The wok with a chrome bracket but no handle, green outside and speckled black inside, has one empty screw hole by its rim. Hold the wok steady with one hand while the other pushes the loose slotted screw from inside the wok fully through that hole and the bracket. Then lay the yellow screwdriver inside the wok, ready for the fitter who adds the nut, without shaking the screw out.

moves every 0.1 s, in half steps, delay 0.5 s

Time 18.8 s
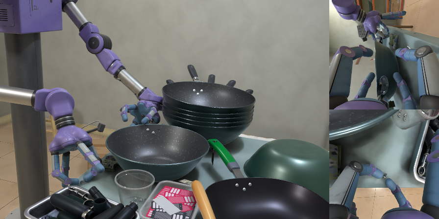C516 R444627471537583458425500434011t500485663i645500659m500516663r354500658 L478608545477514404433570526087t500554679i553500678m500447678r447500678

Ri495500504m500495495r508500506
Rt500503498i493500506m500495497
Ri495500504r508500506
Ri497500502r508500506
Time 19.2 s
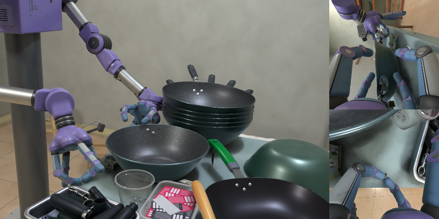C516 R444626471537583458425500433005t500489664i645500659m500513664r354500658 L478607545477514404433570526087t500554679i553500678m500447678r447500678

Ri497500502r508500505
Ri497500502r508500505
Ri496500503r508500505
R500498500r507500504
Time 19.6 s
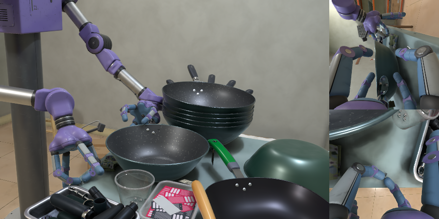C516 R444627471537583458425500434005t500489662i636500666m500513663r363500664 L478608545477514404433570526087t500554679i553500678m500447678r447500678

R500490500i498500501r506500503
R500484500i501500499r504500502
R500482500
R500478500i498500501
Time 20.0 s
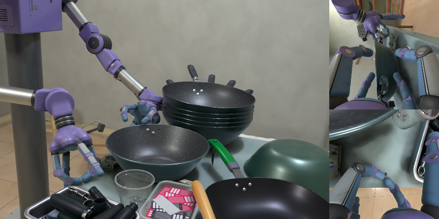C516 R444626471537583458425500434005t500489662i632500669m500513663r373500671 L478608545477514404433570526087t500554679i553500678m500447678r447500678

R500470500
R500476500
R500488500i496500502
hold
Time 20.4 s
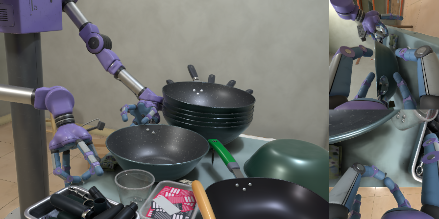C516 R444624471537583458425500434005t500489663i631500669m500513663r379500674 L478608545477514404433570526087t500554679i553500678m500447678r447500678

Ri496500502
Ri496500502
R501492504499492502500
R499478510496478507500
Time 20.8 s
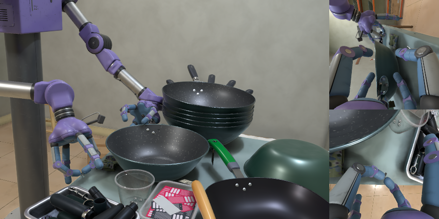C516 R444619471537583458425500433005t500489663i628500671m500513663r379500674 L478608545477514404433570526087t500554679i553500678m500447678r447500678

R500466516493468511500
R503462519493466511500
R507462520495466511500
R511462521495466513500
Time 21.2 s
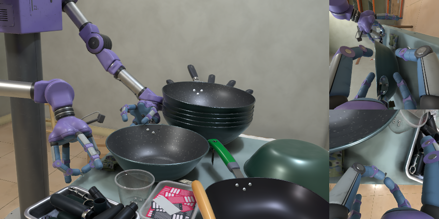C516 R444618471538583459428498430005t500489663i622500674m500513663r379500674 L478608545477514404433570526087t500554679i553500678m500447678r447500678

R515462522493466511500
R517462523494466509500
R519464523496464509500
R523462524496464509500
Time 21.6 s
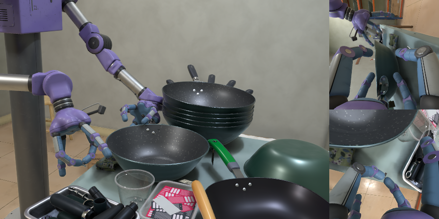C516 R445610476540585465449489415005t500489663i622500674m500513663r379500674 L478607545477514404433570526087t500554679i553500678m500447678r447500678

R526462526496464507500
R528464526496464507500
R533464525496466507500
R533466525497466505500
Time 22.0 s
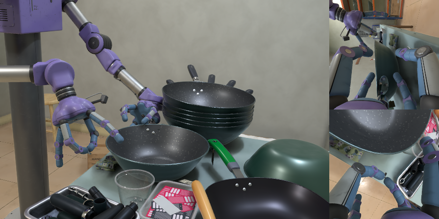C516 R449602481543586472474482405005t500489663i622500674m500513663r379500674 L478608545477514404433570526087t500554679i553500678m500447678r447500678

R535466526497464503500
R535468524497464503500
R537470524497464503500
R537472526497464503500
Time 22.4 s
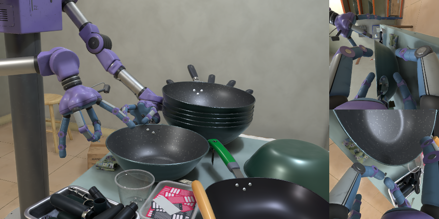C516 R455595486544587479497478402005t500489663i622500674m500513663r379500674 L478608545477514404433570526087t500554679i553500678m500447678r447500678

R539474527498464501500
R539476527498464499500
R537480524500464500500
R537484526500464500500
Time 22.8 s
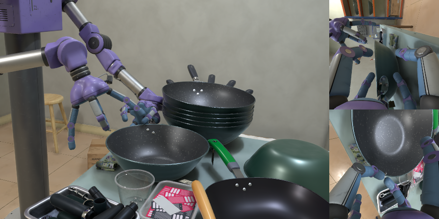C516 R463587493546588491528476407005t500489663i622500674m500513663r379500674 L478608545477514404433570526087t500554679i553500678m500447678r447500678

R537490526500464500500
R537494526500464500500
R537498524500464500500
R537502526502464501500
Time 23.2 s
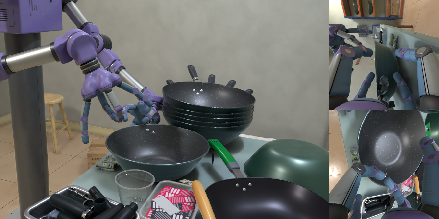C516 R471582499547588502552475418005t500489663i622500674m500513663r379500674 L478608545477514404433570526087t500554679i553500678m500447678r447500678

R536506528502464499500
R534512528502464499500
R534516528502464499500
R534520528505464497500
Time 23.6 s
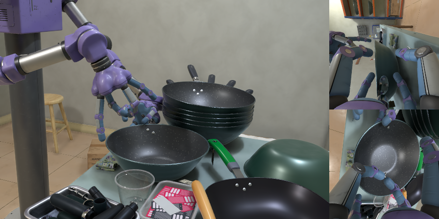C516 R478581504545589513570474433005t500489663i622500674m500513663r379500674 L478608545477514404433570526087t500554679i553500678m500447678r447500678

R532522529505464497500
R530526528505464497500
R529528530505464497500
R527530530505466497500
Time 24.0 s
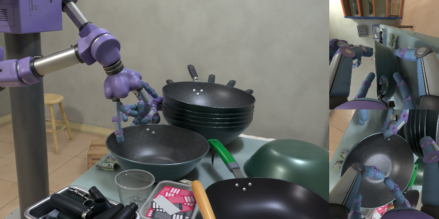C516 R487584511539588528587475457005t500489663i622500674m500513663r379500674 L478608545477514404433570526087t500554679i553500678m500447678r447500678

R527530532505466495500
R527532532505464495500
R525532531505464495500
R522532533505466495500
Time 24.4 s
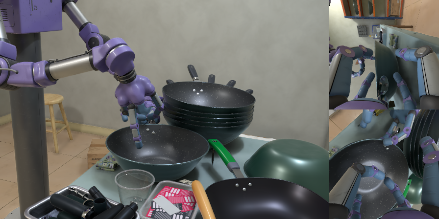C516 R493590518531585542595474482005t500489663i622500674m500513663r379500674 L478608545477514404433570526087t500554679i553500678m500447678r447500678

R519530532505466495500
R517528531505466495500
R513524530503470495500
R510518525503476497500
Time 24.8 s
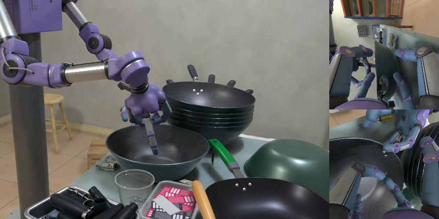C516 R498597526521582553596471506005t500489663i622500674m500513663r379500674 L478608545477514404433570526087t500554679i553500678m500447678r447500678

R506512518502484499500
hold
hold
hold
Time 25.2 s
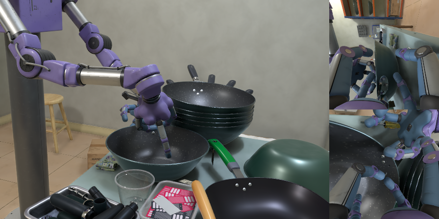C516 R501602533510579560590467528005t500489663i622500674m500513663r379500674 L478608545477514404433570526087t500554679i553500678m500447678r447500678

hold
R499502502495498488500
R498502506491496479500
R496502507489496472500
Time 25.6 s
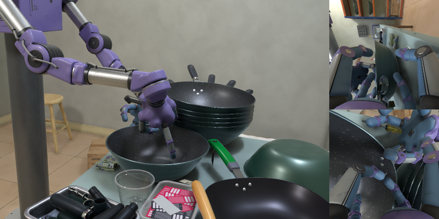C516 R501603534508579561589467532005t500489663i622500674m500513663r379500674 L478607545477514404433570526087t500554679i553500678m500447678r447500678

R498502508488496468500
R496502509486496467500
R496500509488496468500
R496502507489496472500
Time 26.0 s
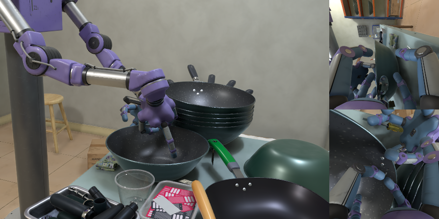C516 R501604535513580559586461534005t500489663i622500674m500513663r379500674 L478607545477514404434570526087t500554679i553500678m500447678r447500678

R497502503492498477500
R499500504495498486500
hold
hold
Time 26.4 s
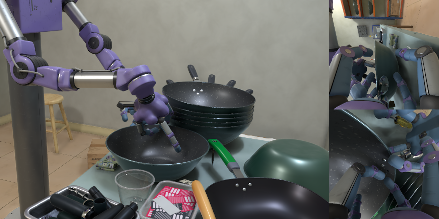C516 R501604536530581551573446542005t500489663i622500674m500513663r379500674 L478607545477514404433570526087t500554679i553500678m500447678r447500678

hold
R498502501
hold
R499502504
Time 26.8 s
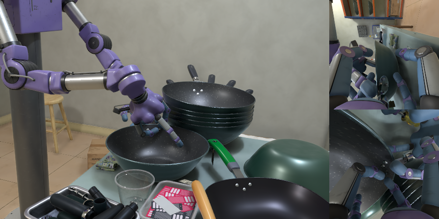C516 R501604537538579548566441546005t500489663i622500674m500513663r379500674 L478608545477514404433570526087t500554679i553500678m500447678r447500678

R501502504
hold
hold
hold
R499500502
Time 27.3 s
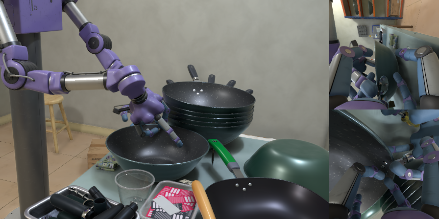C516 R501604537538579548566441545005t500489663i622500674m500513663r379500674 L478608545477514404433570526087t500554679i553500678m500447678r447500678

hold
R499502504
R499502504
R499502504
R499502504
R498502506
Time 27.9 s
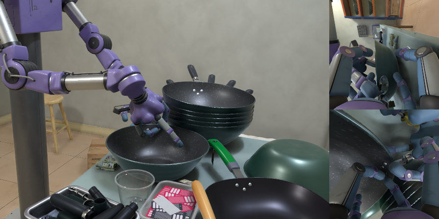C516 R501604538538579548566441545005t500489663i622500674m500513663r379500674 L478607545477514404433570526087t500554679i553500678m500447678r447500678

hold
R499502502
R499502502
hold
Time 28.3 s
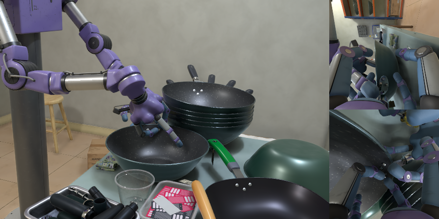C516 R500605538538579548566441545005t500489663i622500674m499513663r379500674 L478608545477514404433570526087t500554679i553500678m500447678r447500678

hold
hold
R498498499
R496496501
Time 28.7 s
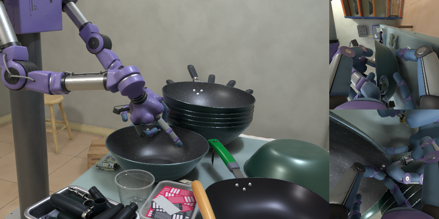C516 R500605539538579548566441545005t500489663i622500674m499513663r379500674 L478608545477514404433570526087t500554679i553500678m500447678r447500678

R496496501
R496496501
hold
R500500500
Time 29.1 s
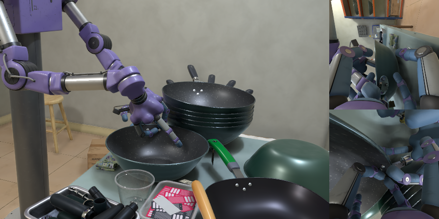C516 R500605539538579548566441545005t500489663i622500674m499513663r379500674 L478608545477514404433570526087t500554679i553500678m500447678r447500678

hold
hold
hold
R502502501
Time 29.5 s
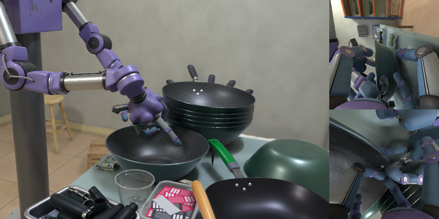C516 R499604539538579548566441545005t500489663i622500674m499513663r379500674 L478608545477514404433570526087t500554679i553500678m500447678r447500678

hold
hold
hold
hold
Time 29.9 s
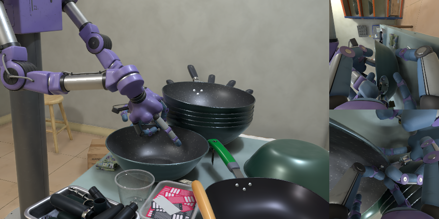C516 R499604539538579548566441545005t500489663i622500674m499513663r379500674 L478607545477514404433570526087t500554679i553500678m500447678r447500678

R499502502
hold
R499502502
R499500502
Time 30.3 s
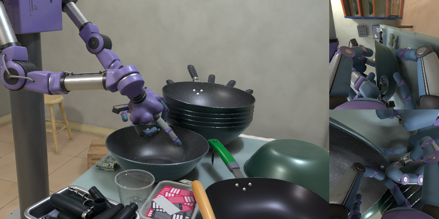C516 R500605539538579548566441545005t500489663i622500674m499513663r379500674 L478608545477514404433570526087t500554679i553500678m500447678r447500678

R499500502
hold
hold
Lm500502501
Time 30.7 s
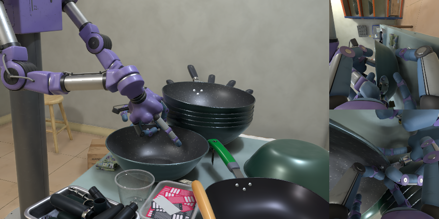C516 R499605540538579548566441545005t500489663i622500674m499513663r379500674 L478608545477514404433570526087t500554679i553500678m500447678r447500678

hold
hold
Lm500502501
hold
Ri499500500m502495496 Lm500502501
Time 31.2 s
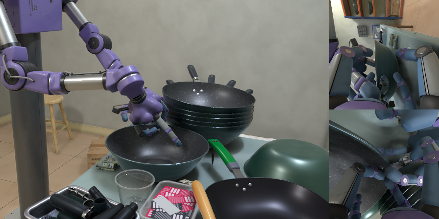C516 R499605540538579548566441545005t500489663i622500674m499513663r379500674 L478608545477514404433570526086t500554679i553500678m500448679r447500678

Lm500503500
Lm500503500
Lm500504500
hold
Lm500504499
Lm500504499
Lm500504499
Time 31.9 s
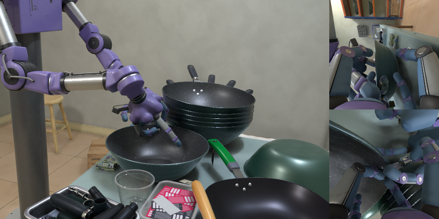C516 R499605540538579548566441545005t500488663i621500674m500512662r379500674 L478608545477514404433570526083t500554679i553500678m500452680r447500678

Lm500504499
Lm499504499
Lm499504499
hold
Lm498504499
Rm500496497
R499502502
hold
R501502502
hold
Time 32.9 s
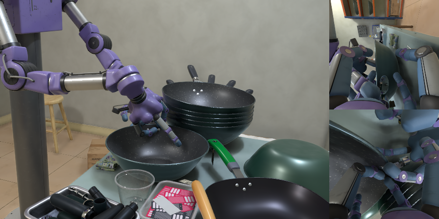C516 R499605540538579548566441545005t500488663i621500674m500512662r379500674 L478607545477514404434570526079t500554679i553500678m500455680r447500678

hold
Rm501497498
Rt500501499m500498499
Rt500499500m500501500
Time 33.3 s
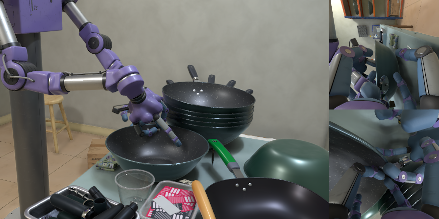C516 R499605540538579548566441545005t500488663i621500674m499512662r379500674 L478607545477514404434570526079t500554679i553500678m500455680r447500678

Rt500497500m500503500
Rt500495500m500505500
hold
Lm499503499
Rt500497502m501503501
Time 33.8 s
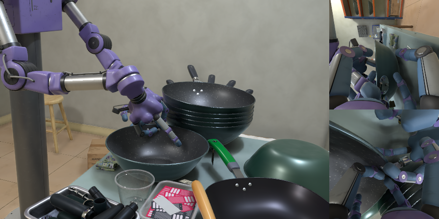C516 R499605540538579548566441545005t500488663i621500674m499512662r379500674 L478607545477514404434570526079t500554679i553500678m500455680r447500678

hold
R499500498t500497502
R500498494m501502501
R499500487t500497502m500501501
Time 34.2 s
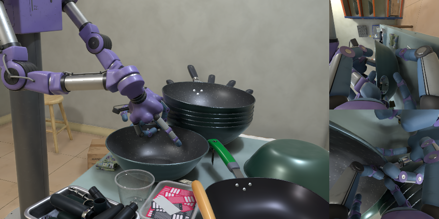C516 R500605540538579548566441545011t500485662i621500674m499516661r379500674 L478607545477514404434570526079t500554679i553500678m500455680r447500678

R500504484t500498502m500499501
R500510484t500499500i509500495r491500495
R501514488t500501499i515500491m500499500r485500491
R500512492i516500490r484500489
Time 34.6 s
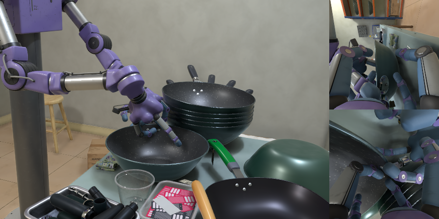C516 R499605540538579548566441545015t500484662i621500674m500518662r379500674 L478607545477514404434570526079t500554679i553500678m500455680r447500678

Ri513500491r486500490
Ri510500492r490500493
Ri508500494r493500495
Rt500503500m500498500r496500497
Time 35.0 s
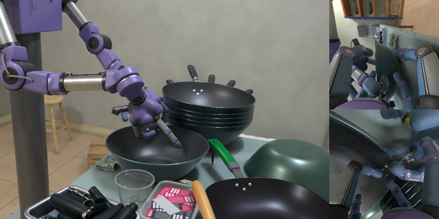C516 R499606537538579548566441545017t500481664i625500672m500517663r374500672 L478607545477514404434570526079t500554679i553500678m500455680r447500678

R499500502t500505500i502500498m500495500
R501500502t500505500
R501502504t500503498i499500500m500495497r500500499
R500504506t500501500i503500497m500499500r499500499
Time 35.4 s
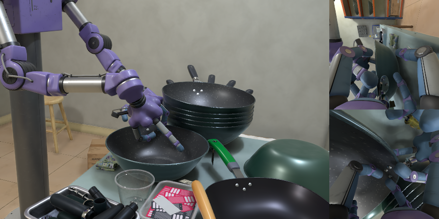C516 R499607536538579548566441545016t500482663i642500661m500517663r356500660 L478607545477514404434570526079t500554679i553500678m500455680r447500678

R500506508i503500497m500500501r497500497
R500504508i503500497r497500497
Rr496500496
Ri506500494
